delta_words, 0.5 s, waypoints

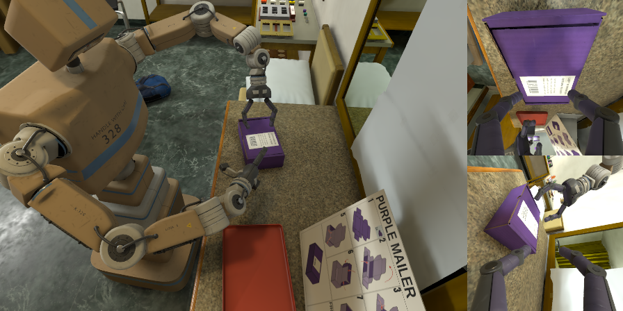R 85 646 567, 41 20 89, 34 -94 5, 46, tips 0 -32 146, 0 31 146. L 97 668 754, 6 87 -49, 99 1 13, 74, tips 0 46 146, 0 -45 147. Base. Camera 785, 0 75 66, 100 0 0

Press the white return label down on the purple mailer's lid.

R right 0 tipaway 0 open 1t500500500i500500500 L right 8 down 33 near 60 tipaway 0t500500500i500500500 B500500500
